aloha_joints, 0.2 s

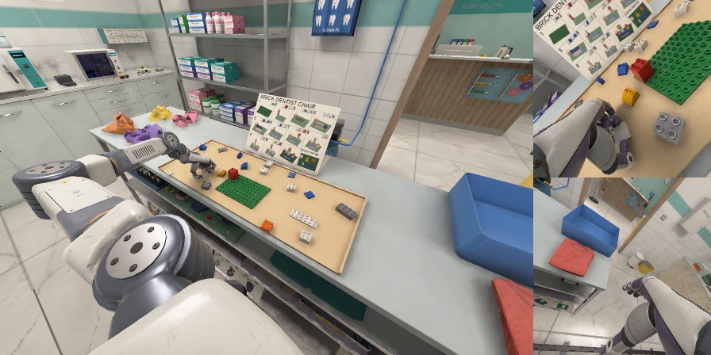R joints -50 79 98 115 94 -100 15, 351 -486 307, 0 0 -100, 100 0 0, 96, tips 15 -12 123, 21 106 124, 4 106 125, -13 107 122, -28 104 102. L joints 100 115 -110 77 114 -49 -45, 285 740 6, -1 0 -100, -100 -7 1, 15, tips 17 -26 106, 17 -69 106, 6 -44 71, -10 -40 62, -21 -40 56. Torso joints 655. Base. Head 52 39. Camera 103 67 518, 48 61 -63, 78 -62 0
[1.738, 2.010, -1.918, 1.338, 1.994, -0.861, -0.791, 0.16, 0.017, -0.026, 0.106, 0.017, -0.069, 0.106, 0.006, -0.044, 0.071, -0.010, -0.040, 0.062, -0.021, -0.040, 0.056, -0.868, 1.384, 1.709, 2.012, 1.646, -1.750, 0.261, 1.00, 0.015, -0.012, 0.123, 0.021, 0.106, 0.124, 0.004, 0.106, 0.125, -0.013, 0.107, 0.122, -0.028, 0.104, 0.102, 0.655, 0.000, 0.000, 0.000, 0.901, 0.682]

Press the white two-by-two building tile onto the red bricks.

[1.730, 2.013, -1.898, 1.343, 1.988, -0.872, -0.782, 0.00, 0.018, -0.039, 0.102, 0.019, -0.056, 0.101, 0.006, -0.044, 0.068, -0.010, -0.040, 0.060, -0.020, -0.040, 0.055, -0.868, 1.384, 1.709, 2.012, 1.646, -1.750, 0.261, 1.00, 0.015, -0.012, 0.123, 0.021, 0.106, 0.124, 0.004, 0.106, 0.125, -0.013, 0.107, 0.122, -0.028, 0.104, 0.102, 0.655, 0.000, 0.000, 0.000, 0.901, 0.682]
